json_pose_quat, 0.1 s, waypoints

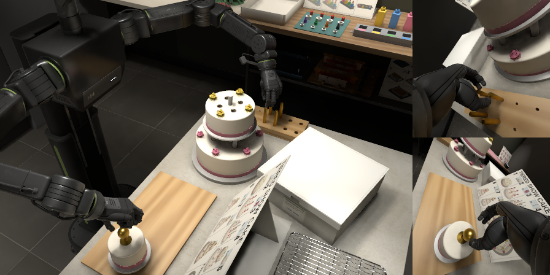R 501 -382 1058, 0 0 -100, 61 79 -1, 44, tips 13 11 104, 20 67 105, 5 68 105, -8 34 56, -18 32 50. L 614 294 1028, 0 0 -100, -70 72 1, 26, tips 12 -20 104, 20 -59 105, 5 -59 105, -8 -34 55, -18 -33 50. Base. Camera 949 -733 1811, -37 64 -67, 88 48 -2
{"right": {"position": [0.501, -0.382, 1.058], "rotation": [0.001, -0.321, -0.947, 0.002], "gripper": 0.044, "thumb": [0.013, 0.011, 0.104], "index": [0.020, 0.067, 0.105], "middle": [0.005, 0.068, 0.105], "ring": [-0.008, 0.034, 0.056], "little": [-0.018, 0.032, 0.050]}, "left": {"position": [0.614, 0.294, 1.028], "rotation": [0.001, 0.377, -0.926, -0.003], "gripper": 0.026, "thumb": [0.012, -0.020, 0.104], "index": [0.020, -0.059, 0.105], "middle": [0.005, -0.059, 0.105], "ring": [-0.008, -0.034, 0.055], "little": [-0.018, -0.033, 0.050]}, "base": [0.000, 0.000, 0.000]}

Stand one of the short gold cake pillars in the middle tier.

{"right": {"rotation": [-0.001, -0.328, -0.945, -0.001], "little": [-0.018, 0.033, 0.049]}, "left": {"position": [0.614, 0.293, 1.026], "rotation": [-0.001, 0.382, -0.924, 0.000], "gripper": 0.025, "index": [0.020, -0.058, 0.105], "little": [-0.017, -0.033, 0.051]}}
